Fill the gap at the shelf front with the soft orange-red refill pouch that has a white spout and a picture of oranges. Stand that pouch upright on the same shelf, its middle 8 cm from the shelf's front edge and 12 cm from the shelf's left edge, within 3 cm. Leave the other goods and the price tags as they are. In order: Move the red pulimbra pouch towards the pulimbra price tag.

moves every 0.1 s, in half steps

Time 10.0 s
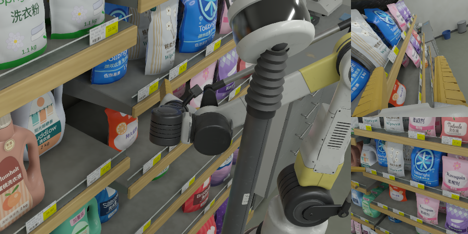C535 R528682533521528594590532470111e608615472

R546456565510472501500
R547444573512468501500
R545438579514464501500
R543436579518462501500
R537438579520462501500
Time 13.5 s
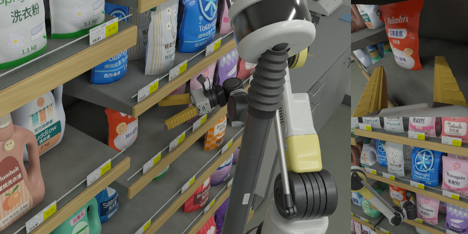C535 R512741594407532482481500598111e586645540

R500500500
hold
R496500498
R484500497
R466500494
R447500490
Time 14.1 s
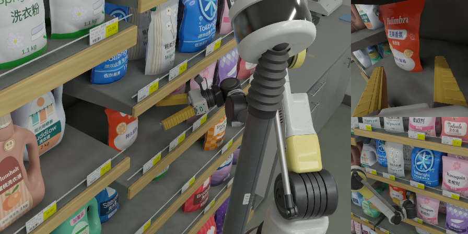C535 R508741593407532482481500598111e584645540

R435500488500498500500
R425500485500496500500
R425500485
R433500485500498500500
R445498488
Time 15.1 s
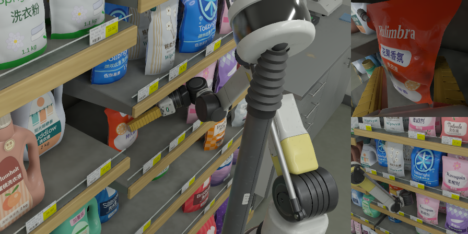C535 R482741587408533479478500598111e571647536

R499500488
R499500490500500500460
R499500492500500500490
R498500496500500500490
R498500498500500500490
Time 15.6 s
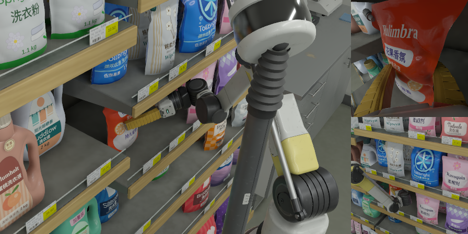C535 R482741585408533479478500597072e571646536

R498500498500500502490
R498500498500500502490
R498500500500500500490
R498500500500500500490
R498500498500500500490
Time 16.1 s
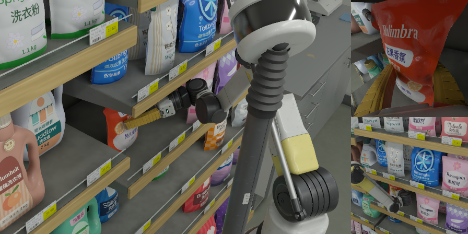C535 R481741585408533478477500597066e571646536

hold
hold
R498500500
R498500500500502500490
R498500500500502500490
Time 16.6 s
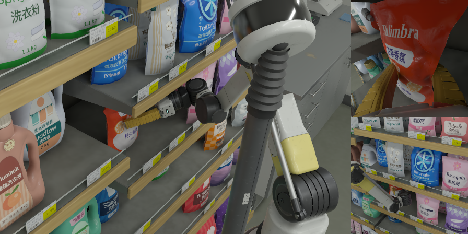C535 R481741585408533478477501597055e571646536

R498500498502500502490
R498500500502500502490
R500498500500500500490
R500498500
hold
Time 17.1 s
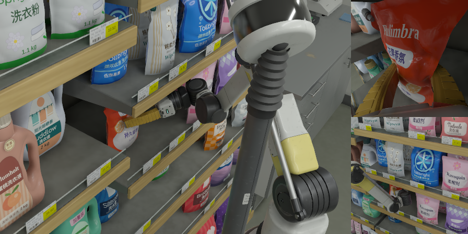C535 R481741584408533478477500597045e571646536

hold
R500494500500502502493
R500488498500502504500
R500482498499500508500
R500476498499500510500
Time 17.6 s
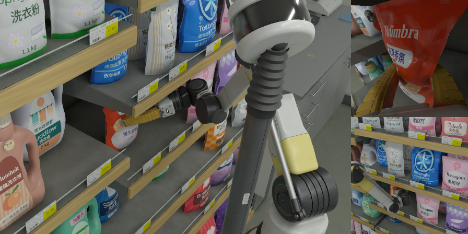C535 R481740584407531478477500597044e571646535

R502474498497500508500
R504476496497500508500
R504480498
hold
hold
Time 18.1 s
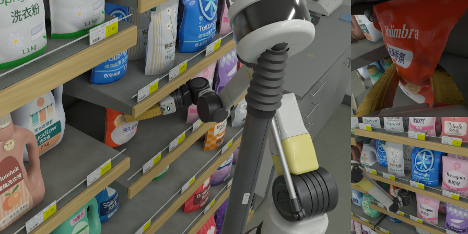C535 R481736584406526478477500597043e572645535

hold
hold
hold
R502494498
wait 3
R511496487
R522496471500498502500
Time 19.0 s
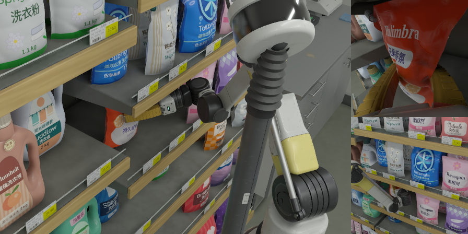C535 R482736583406526478477500597043e572644535

R531494456500494502500
R538494446500492500500
R538496444498492500500
R538498444498492502500
R535500450500492502500
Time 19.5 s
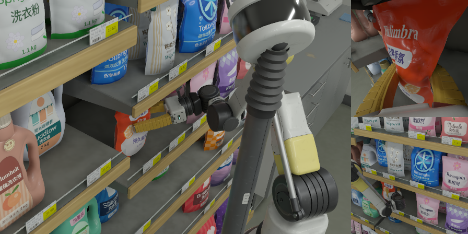C535 R491736570407526474473500596043e575640532

R529506458500492500500
R518516471
R509524487
R502524496500498498500
R502516500
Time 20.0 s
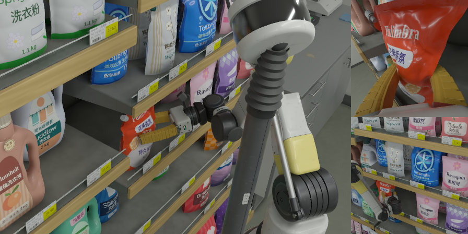C535 R495741563408526471470500595043e575642534

R502508500
hold
hold
hold
hold
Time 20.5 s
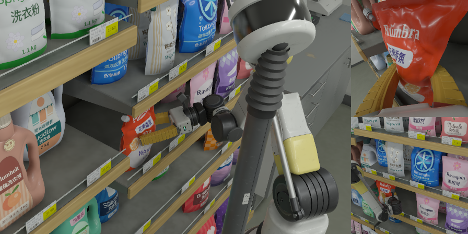C535 R495742563409527470469500595043e575643534

R500502500
R500496500
hold
hold
hold
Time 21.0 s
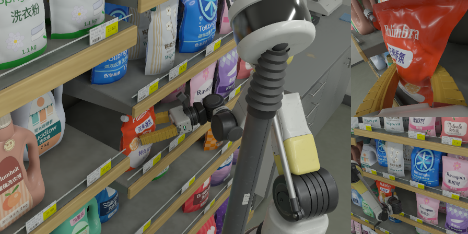C535 R495742563409527470469500595043e575642534

hold
R502496500
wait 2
R500498500
R500502500500500500540
R500502500500500500540
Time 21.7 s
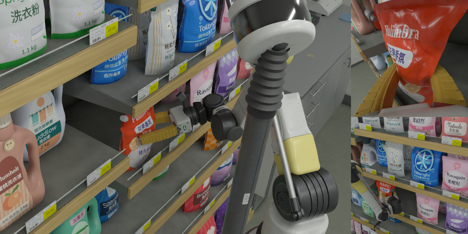C535 R495741563409527470469500595042e575642534

R500500500500500500540
R500500500500500500540
R500500500500500502540
R502500500500500502540
R502500500500500500540
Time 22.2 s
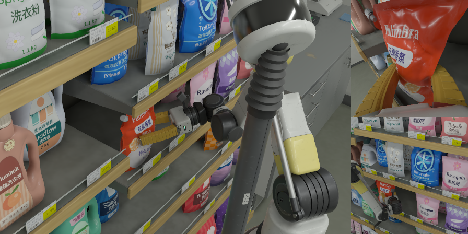C535 R495742563409527470469500595056e575642534

R500500500500500500540
R500500498500500500540
R500500498500500500527
hold
R500500500
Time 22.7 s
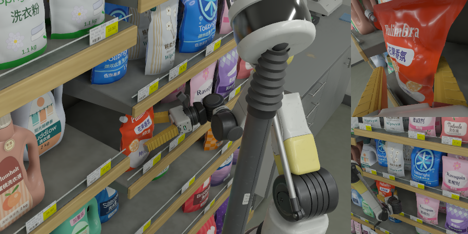C535 R495742563409528470469500595111e575642534

R500500502
R507504513500502500500
R516506523500502498500
R536504533502502494500
R556500536505502490500
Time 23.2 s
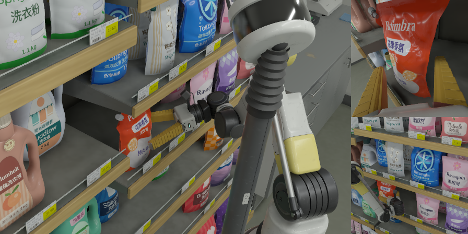C535 R499742568409529471470500595111e578642535

R576494533505502486500
R586492526505502484500
R591492518505504482500
R591492512505504482500
R586490504505504482500
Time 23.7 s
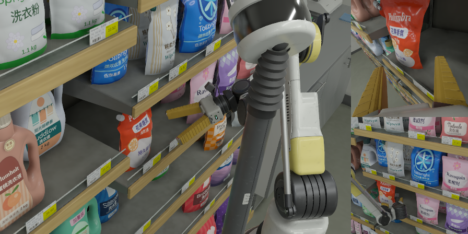C535 R524740574414545476473500596111e590635529

R582488502505504482500
R570490497503504484500
R556492496503504486500
R540494497503502490500
R526496496502500494500
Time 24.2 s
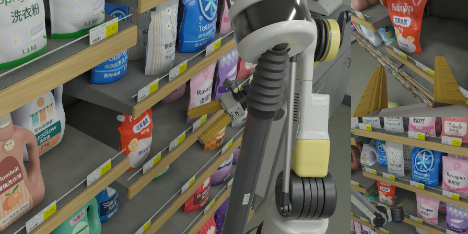C535 R539738573419554480476500597111e597627520

R514498499500500496500
hold
R500500500
hold
hold
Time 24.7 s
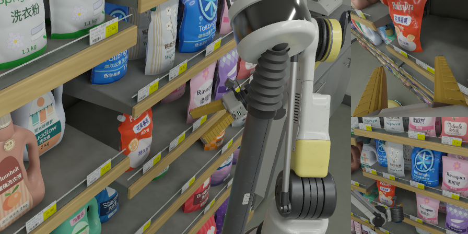C535 R541738573420556480476500597111e598626518

hold
hold
R498500502
hold
hold
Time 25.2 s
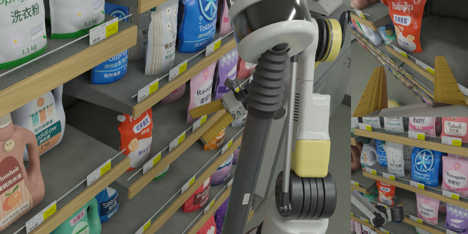C535 R540738573420556480476500597111e598627518

hold
hold
hold
hold
hold
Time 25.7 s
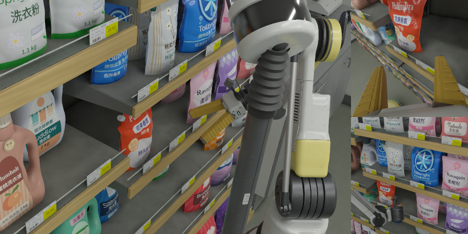C535 R540738573420556480476500597111e598627518

hold
hold
hold
hold
hold
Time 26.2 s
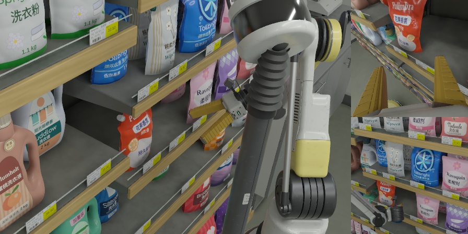C535 R540738573420556480476500597111e598627518

hold
hold
hold
hold
hold
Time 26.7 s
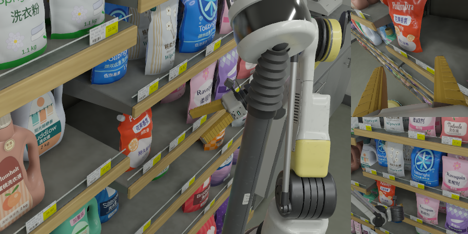C535 R540738573420556480476500597111e598627518

done
